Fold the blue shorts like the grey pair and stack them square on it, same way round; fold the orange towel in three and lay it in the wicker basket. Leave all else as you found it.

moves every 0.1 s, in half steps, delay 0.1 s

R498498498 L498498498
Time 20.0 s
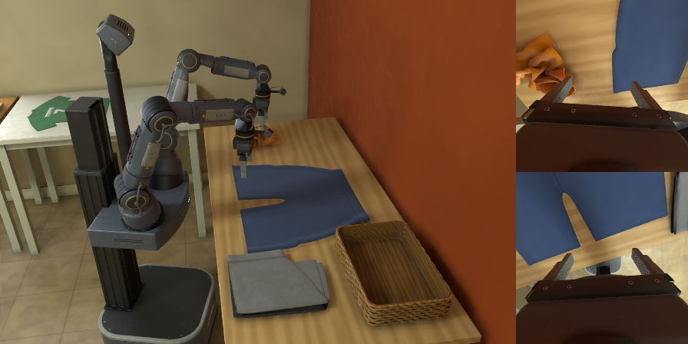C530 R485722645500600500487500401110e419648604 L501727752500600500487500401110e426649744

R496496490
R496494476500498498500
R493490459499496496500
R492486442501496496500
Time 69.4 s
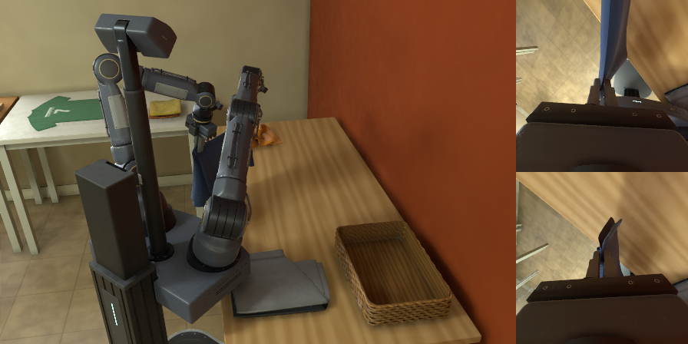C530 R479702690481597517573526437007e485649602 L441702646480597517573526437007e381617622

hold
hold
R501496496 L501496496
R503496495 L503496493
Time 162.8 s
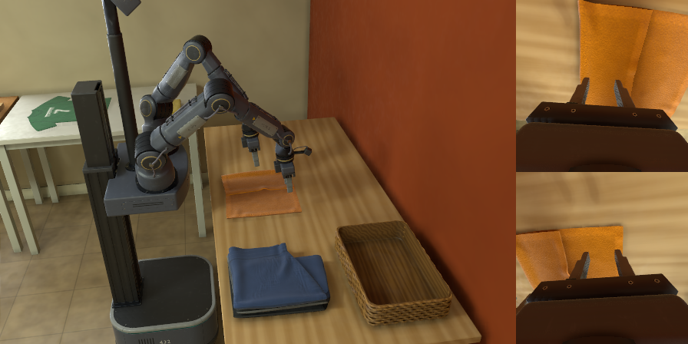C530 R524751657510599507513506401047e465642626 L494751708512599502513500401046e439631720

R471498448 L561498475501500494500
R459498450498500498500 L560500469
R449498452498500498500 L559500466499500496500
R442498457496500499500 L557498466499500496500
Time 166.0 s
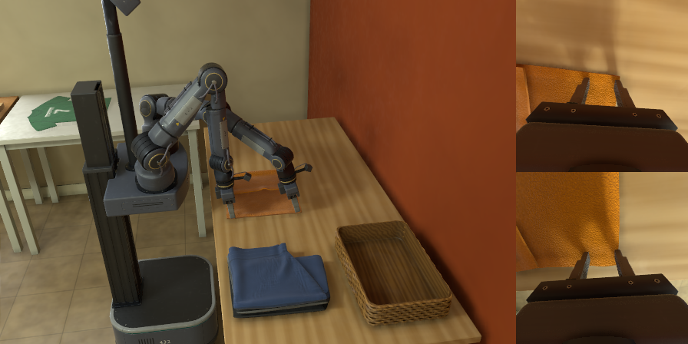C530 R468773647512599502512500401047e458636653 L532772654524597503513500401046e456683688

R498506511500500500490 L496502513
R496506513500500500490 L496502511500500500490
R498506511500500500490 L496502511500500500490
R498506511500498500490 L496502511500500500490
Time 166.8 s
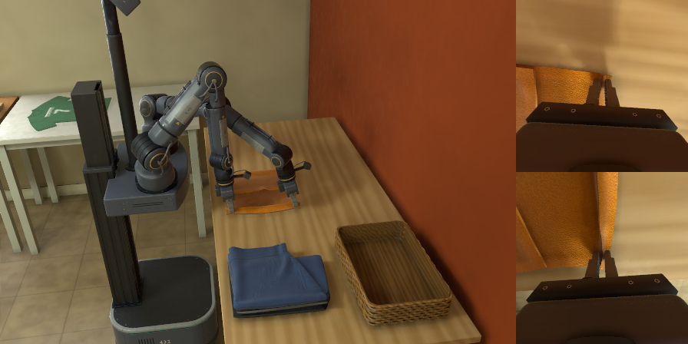C530 R468773650512599501512500401009e457636656 L531772658524597503513500401008e456679690

hold
hold
hold
R497498507 L497494507
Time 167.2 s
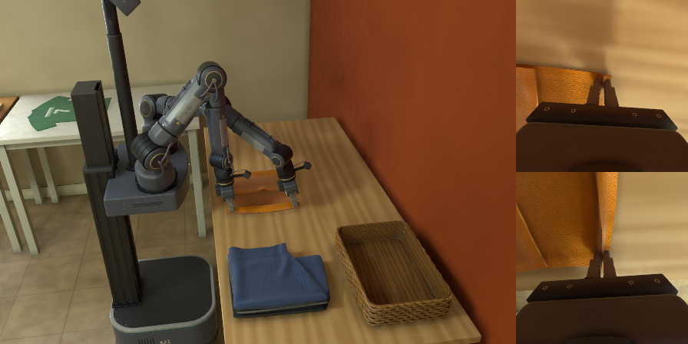C530 R468773651512599501513500401005e457636657 L531772658524597503513500401008e456679690

R497488509 L498486511
R496476513 L496472515500502500495
R495466517 L495464517
R494458523 L494458523500500498500
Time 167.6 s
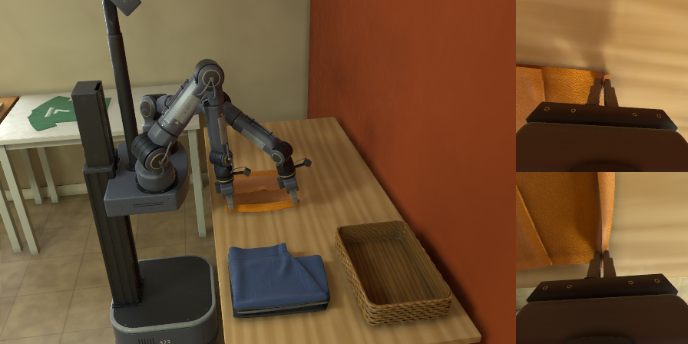C530 R468769652512599502513500401005e455634655 L531769660523597503513500401007e456676691

R495456527 L495458527
R493458530498500500500 L493458532498500500500
R494462534496500501500e464474482 L494460536496500503500
R494464538496500501500 L495462539
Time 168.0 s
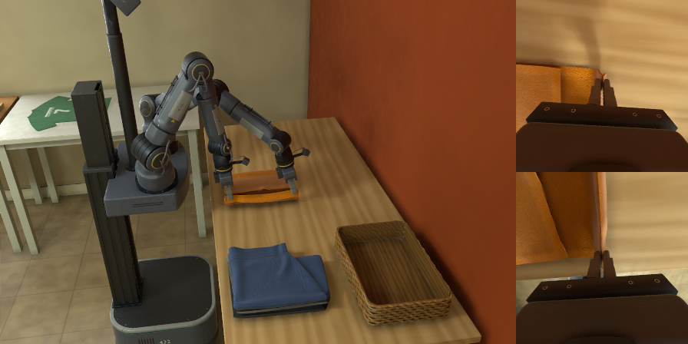C530 R467761658512599501513499401005e446626650 L530760666524597502512499401004e454666694

R495464539496500501500 L493464542496500501500
R493470540494500501500 L493470540494500501500
R493474540492500501500 L493474542492500501500
R493476544490500502500 L494476546492498501500
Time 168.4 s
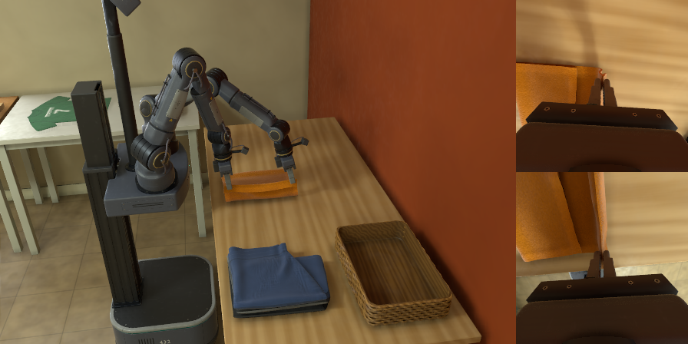C530 R466754666511599497513496401005e440623649 L529754674523597498512495401004e453657701

R494478546490500502500 L492478546490498502500
R492482546490500502500 L492482546490500500500
R492488546488500502500 L492486548488500500500
R492496546486500502500 L492494548486500500500
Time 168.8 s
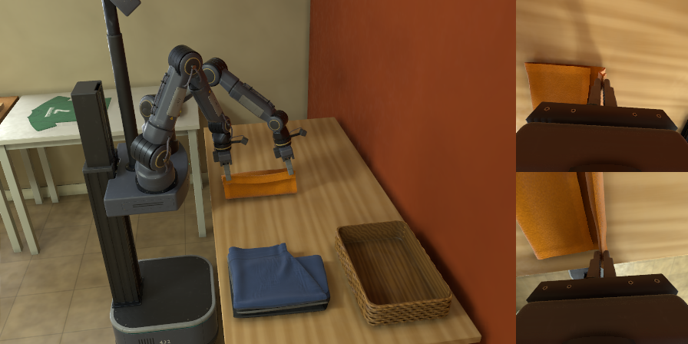C530 R465750675510599490513489401005e436622654 L528750683523597492513489401004e453650710

R492502546486500502500 L492502546486500500500
R492508546484502503500 L492508546484500501500
R491514544484502501500 L491512544484502501500
R493518544484500501490 L494516546482502501500
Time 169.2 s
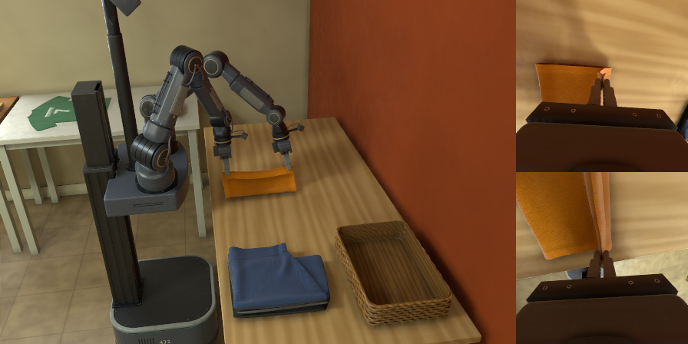C530 R463751685508597479512478403005e436625664 L527750693522596481513478403004e454647722

R493518540484500501500 L493518542482500501500
R494520536484502501500 L494520538482500501500
R493524532484502501500 L494524534482502501500
R495528529482500501500 L495526531482502501500
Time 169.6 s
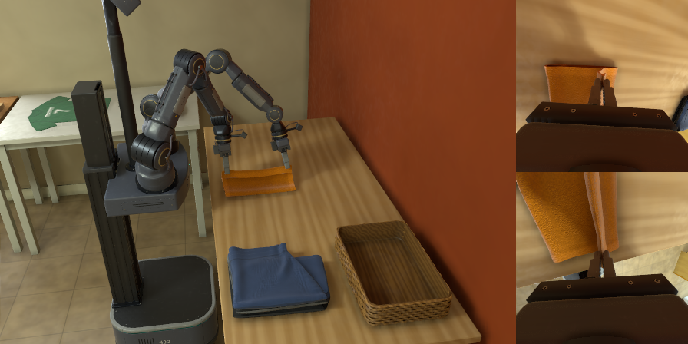C530 R462755693507594468512467406004e436631677 L526755702521593470512467407004e457648737

R495532529482500501500 L493530532482502501500
R495532527484500499500 L495532529482500501500
R494532525484502499500 L495534527482500499500
R495530521484500499500 L496530523484500499500
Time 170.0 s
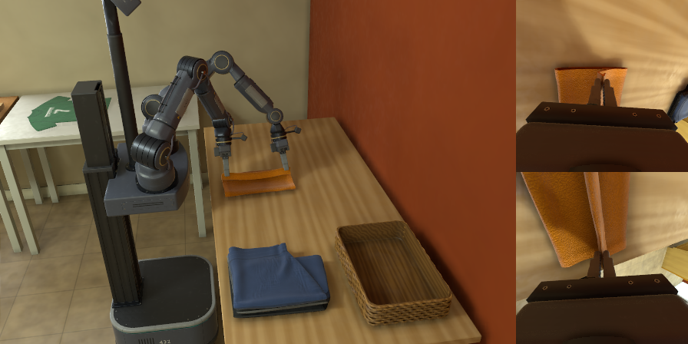C530 R461762699507590456511455411004e436641689 L525762708520588458512455411004e459655752

R497528519487500498500 L495526519487500498500
R496522513492500499500 L496520513492500499500
R497514507494500499500 L497514507494500499500
R498508500496500499500 L498506502496500499500
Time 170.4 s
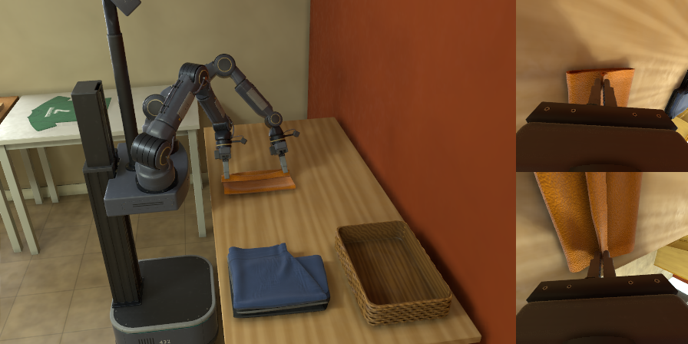C530 R461767703507586449511448415004e436650698 L524767712520585451511448415004e460662762

hold
hold
hold
hold
hold
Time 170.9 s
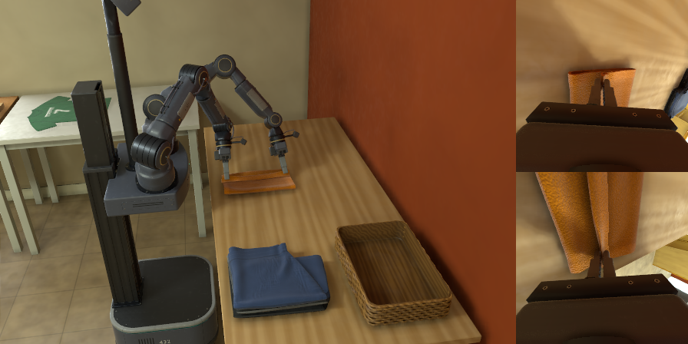C530 R461768703507585447511447416004e435651699 L524767713521584450511447416004e460663764

R499498496 L499500496
hold
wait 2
R498498502504500501513 L498496502504500501513
R499496506508500501531 L497494507508500501531
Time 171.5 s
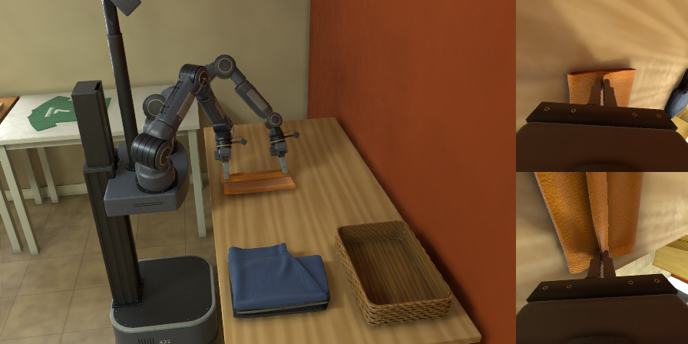C530 R461768703507585448511447416004e435651699 L524768712521584450511447416004e460663763

R498492511513500502500 L496492511513500502500
R496488515516500501540 L494490515519500503540
R496486515523500502540 L496484515523500502529
R496480513527500504530 L496480513527500504500
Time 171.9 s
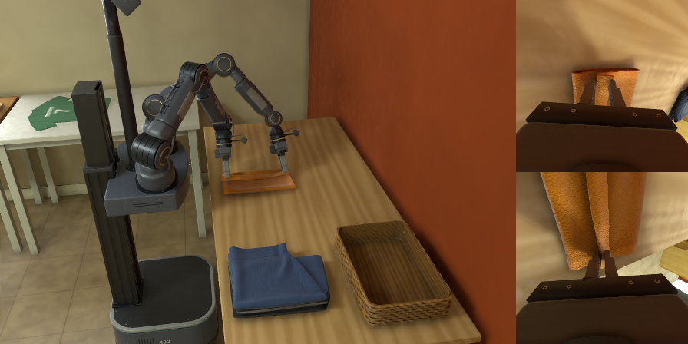C530 R461767705506589455511454412016e436648696 L524767715519588457512455412031e460659758

R495472507531500505500 L497472509531500505500
R497466505531500503507 L499466504531502503504
R498472500522506500500 L500470500522506500500
R500482500512512498500 L500480500512512500500
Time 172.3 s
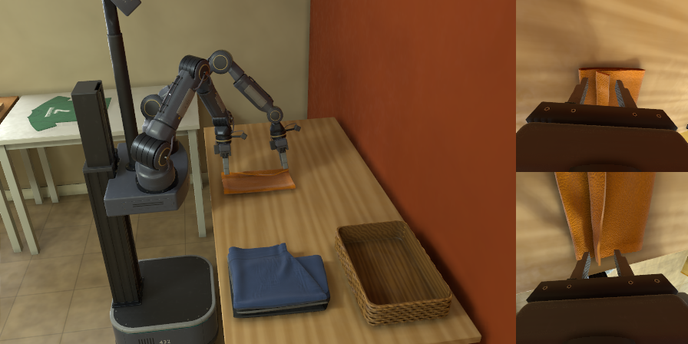C530 R460761708504597475512475404047e438638685 L523761717517596476512474404050e458651744

R502482500508520497500 L502480498508520501500
R502478498509526494500e498482478 L499478496510528500500
R503474495511532494500 L499476494512532500500
R503478495511534492500 L499478494512536500500
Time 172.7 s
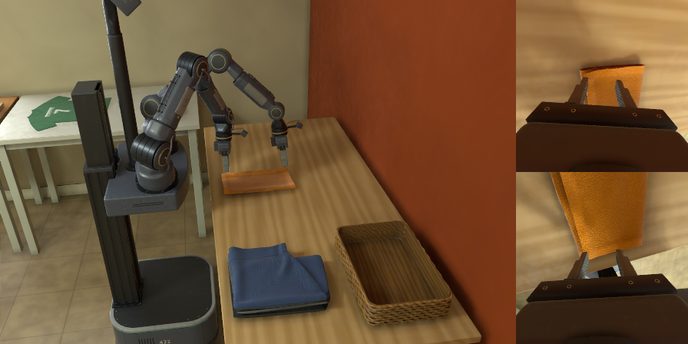C530 R461757708503598482499482402051e438634680 L524757717514597482499482402050e457649741

R505486493509536492500 L499484494510538498500
R503492495507538491500 L497492494508538497500
R503498493501538494500 L497498494503536495500
R503500493499538494500 L497500492501538494500
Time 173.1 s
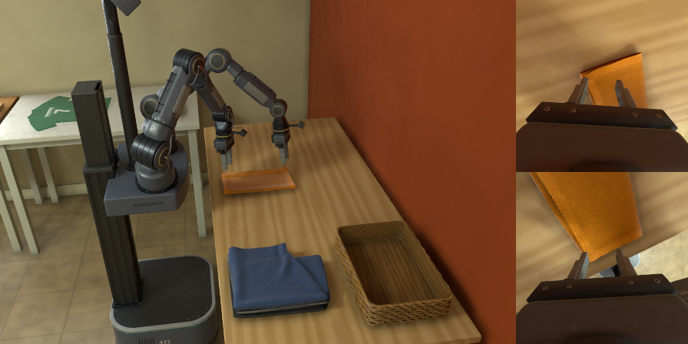C530 R462754707505599488472489404051e435631678 L524754716511598486473489404050e457648740

R505500493499538492500 L499498492499538494500
R503498493499536492500 L496498490499538496500
R503498493497536494500 L497500492499538496500
R505500491497538494500 L496500490499538494500
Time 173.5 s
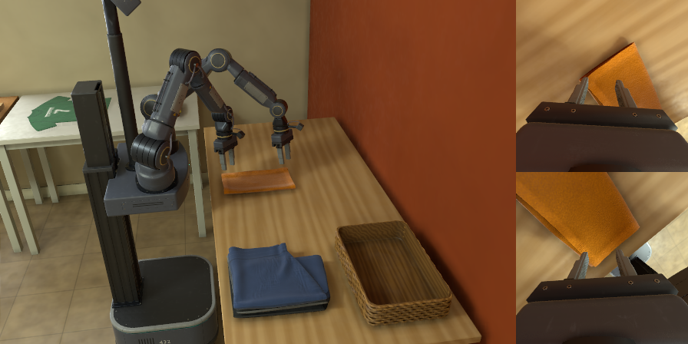C530 R463754706506599485447491416051e431631681 L524754715510598483447491416050e457649744

R505500491499540492500 L496500490499538494500
R503500493499538492500 L494498491501538494500
R503500493499536494500 L494500491501538496500
R503502493499536494500 L496500490499538496500
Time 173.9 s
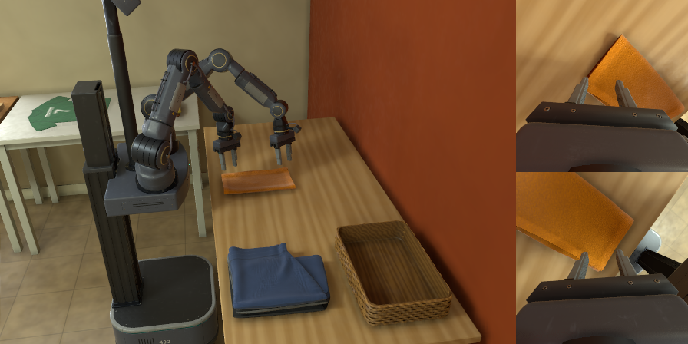C530 R464754704506598482425492434051e428632684 L523754713509598480425493434050e458651747

R505502493497538492500 L496502490499538494500
R503502493497538492500 L494502491499538494500
R503502493499538494500 L492502489499538496500
R505504491499536494500 L494502489501536496500
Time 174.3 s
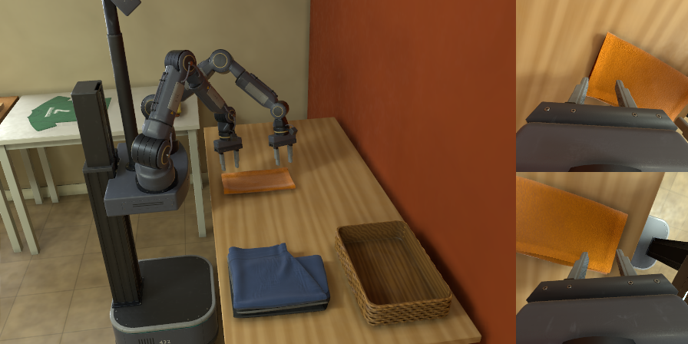C530 R465755703505598479410495457051e426634688 L522755711507597477410496457050e459653750

R503504493499534494500 L494504491501532496500
R501502496499528494500 L495502493499528496500
R501502496499522496500 L495502495499522496500
R501502496498514498500 L495500495499516496500
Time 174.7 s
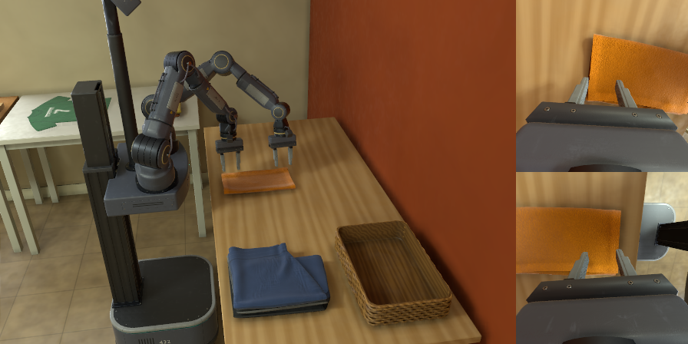C530 R466756702504597477402499480051e425636690 L522756710504597476402499480050e460656752

R500500498500508498500
L498500498500502500500
R498498498
hold
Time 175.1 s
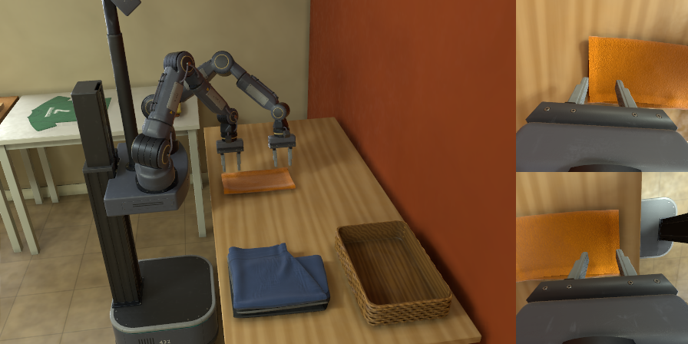C530 R466756702503597476401500488051e424636691 L521756709503597476401500487050e460656752

R498500498
R499506496 L497504496
R499514494 L499512494
R501524492 L499524492
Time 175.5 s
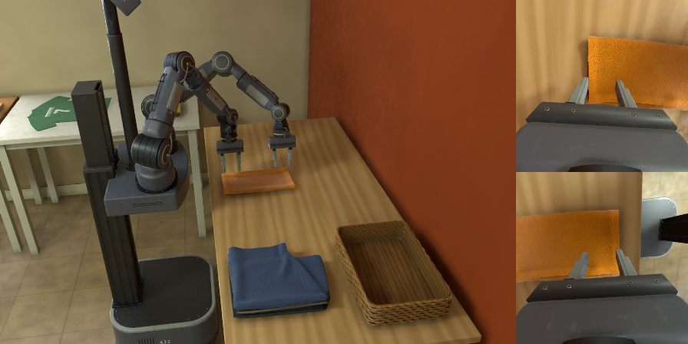C530 R467757701504597476401501487051e424637692 L521757709503597476401500487050e460656752

R500534490 L498534490
R500538488 L498538488
R500540488 L498540488
R502540487 L498538488
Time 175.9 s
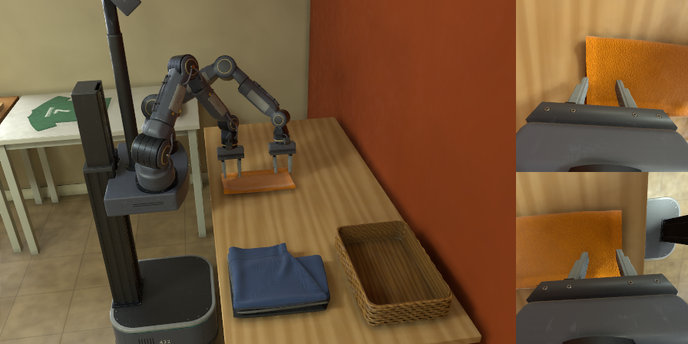C530 R467764700503597476401500487051e427640694 L521764707503597476401500487050e463660751

R502538489500500500500 L496538489
R501526492 L498526490
R499518494 L497518492
hold
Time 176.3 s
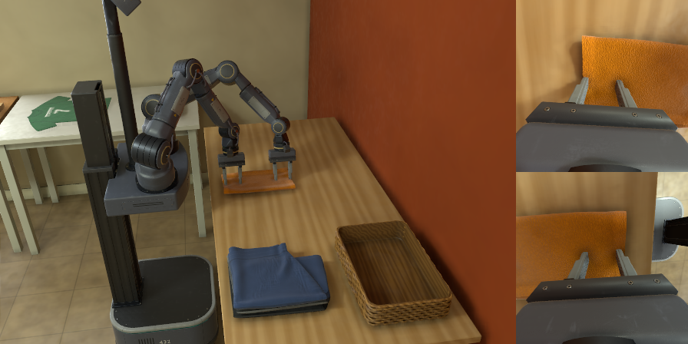C530 R467771698503597476401500487051e431645697 L521771705503597476401500487050e465665749

hold
hold
R501508496500500500490 L495506495500500500490
R505508495500500500490 L493506495500500500490
R508508497500500500490 L489506494500500500490
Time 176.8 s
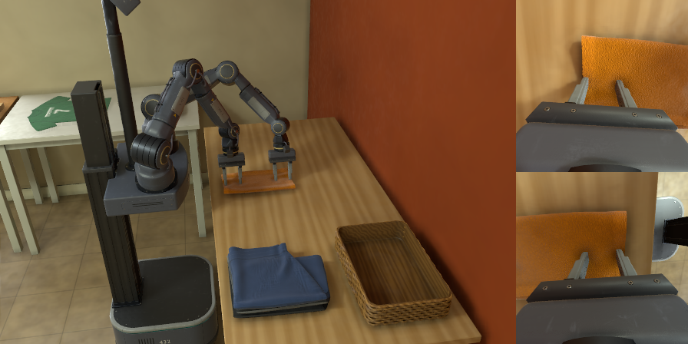C530 R467771698503597476401500487051e431645697 L521771705504597476401500487050e465665749

R510508496 L487506496500500502490
R510508496500500498490 L487506496500500502490
R508508497500500498490 L485506496499502504490
R510508496499500496490 L485506496499502504490
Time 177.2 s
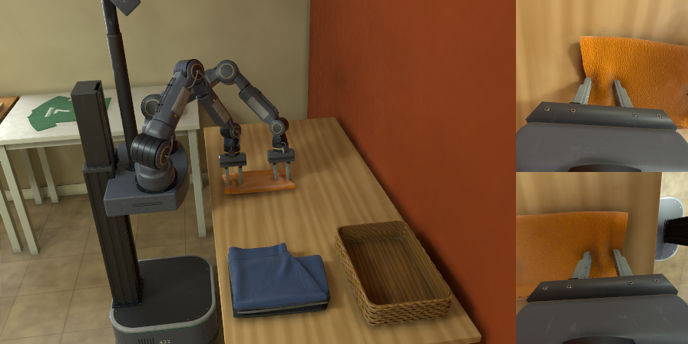C530 R469771698503597476401500487041e432646696 L520771704504597476401500487040e465664749

R510508498499500494490 L487506498499500506490
R512508498500500490500 L487506498499500508490
R508508499502500487490 L487506498500500510490
R508508499502500489490 L487506498500500510490
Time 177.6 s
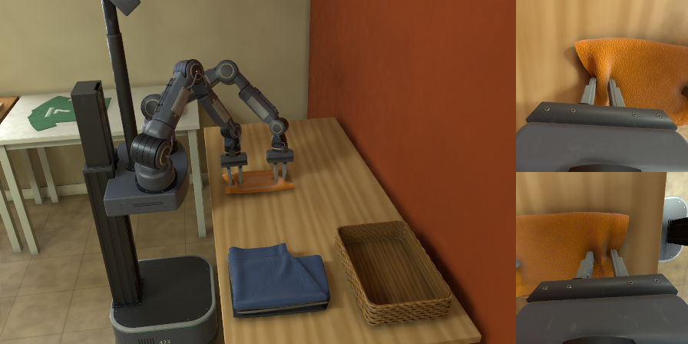C530 R471771698506597476401503487032e431646697 L518771704500597475401497487022e465665749

R502508498501500494490 L492506499499500508491
R502508498499500496490 L494506499499500506492
R500508498499500496491 L496506499501500504494
R502508498500500498492 L496506499500500502494
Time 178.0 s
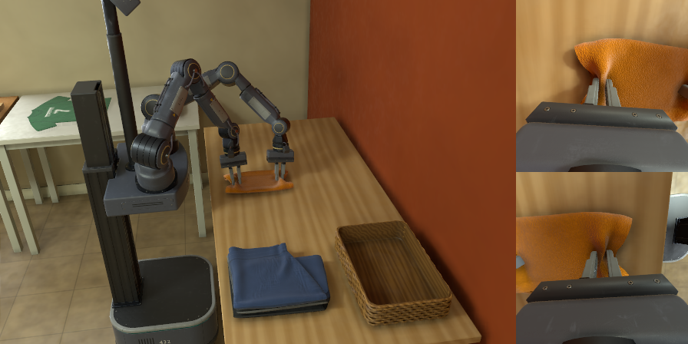C530 R471771698511597477401508487017e429646698 L517771704496597475401492487012e465666749

R500510498500500498494 L496506499500500500494
R500510498500500500494
R500508498502502500494 L496506501500502502500
R500508498502502500494
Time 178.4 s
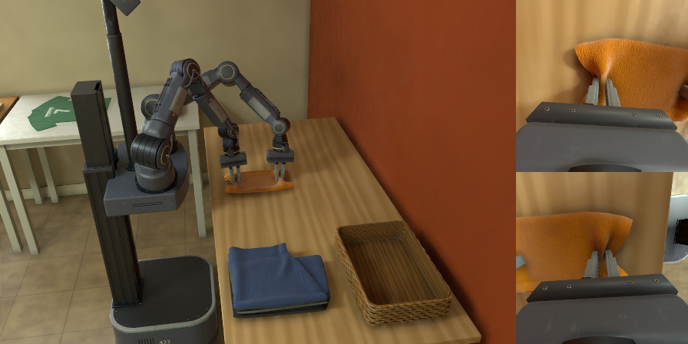C530 R472771698511597477401508487012e428646699 L517771704496597475401492487011e465666749

R499510496500500498494
R499510496500500498494
hold
hold
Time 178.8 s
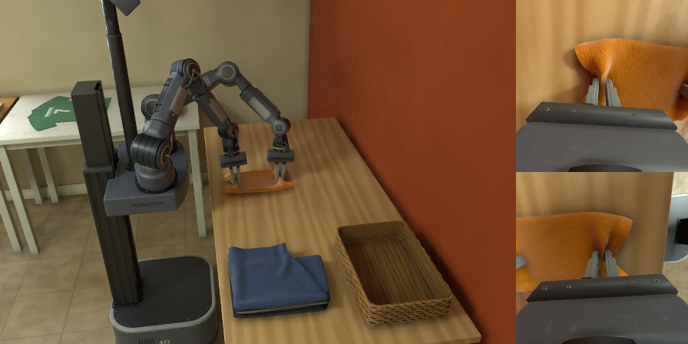C530 R472771698512597477401509487012e428646699 L517771704495597475401492487011e466666749

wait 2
R499504496 L496500499500500502500
R499496496500500498500 L496494499
R497484496 L496480499501498504500
R497470496501498496500 L496468499499498506500
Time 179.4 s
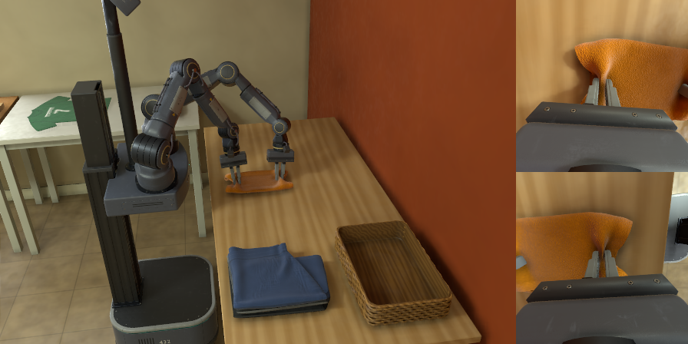C530 R472770698512597477401509487010e428646698 L517770704495597475401491487011e465666749

R497462494501498494500 L496462499
R499460496501498494500 L498460500499498504500
R499462496e485474482 L498460498499498504500
R499464496499498496500e485476482 L500462498499498506500
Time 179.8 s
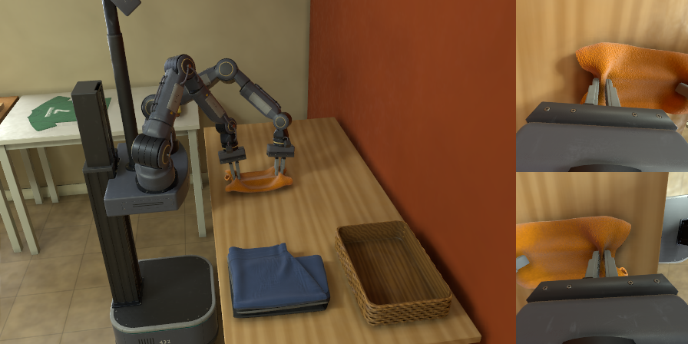C530 R472763698516596478402513486009e423641696 L516763704492596474402488486011e464663750

R499462496501498494500 L500462498499498506500
R497464496501498494500 L498462498499498506500
R497472496 L498470498
R500482498500500498500 L498482498
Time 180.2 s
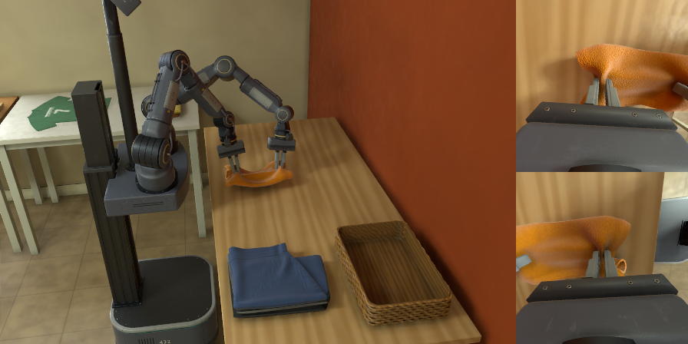C530 R472756697519596479403516484009e419635692 L516756704488596473403484485011e463660750

R500490498500500498500 L498492500
hold
hold
hold
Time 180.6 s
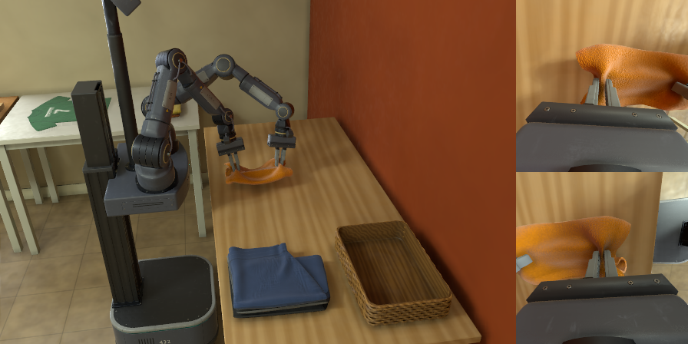C530 R472754697520596479403517484009e417634691 L516753704488596473403483484011e462659750

hold
R503492495500496500500 L500490502500494502500
R509482490500490500500 L505482507500488502500
R516472485500484500500 L510472512500484500500
R521466482500478500500 L513466516500478500500
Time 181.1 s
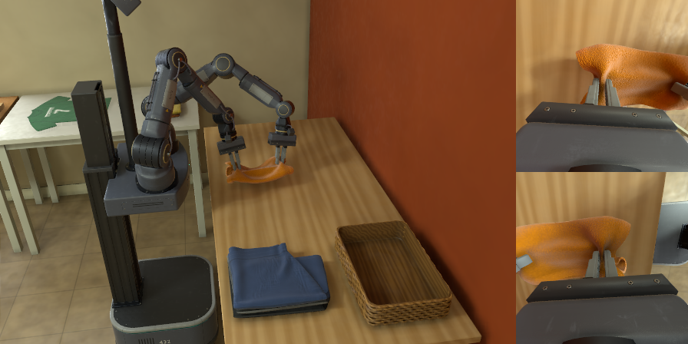C530 R474751696521596480404517479009e418633690 L517751705489595473404483479011e462658750

R527460479500474498500 L516458520500474500500
R533458478500470498500 L518458523500470500500
R537460477500468500500 L518460523500468500500
R541464477500468500500 L520464523500468500500
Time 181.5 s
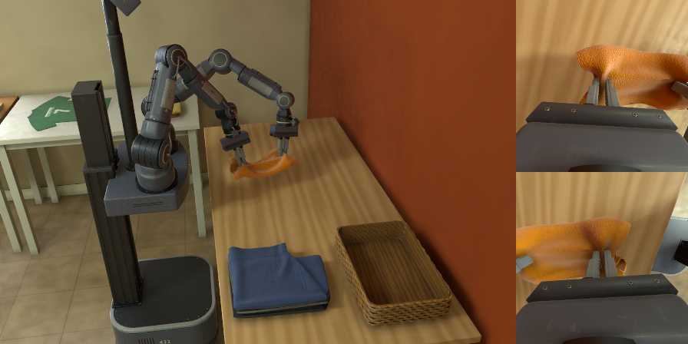C530 R480743692525595484409518461009e419627681 L521743710494595471409483462011e459654752

R543470478500468500500 L522468521500468500500
R543474480500470500500 L520474521500468500500
R550476481500468500500 L522476521502468500500
R554478481500468500500 L522478521502468500500
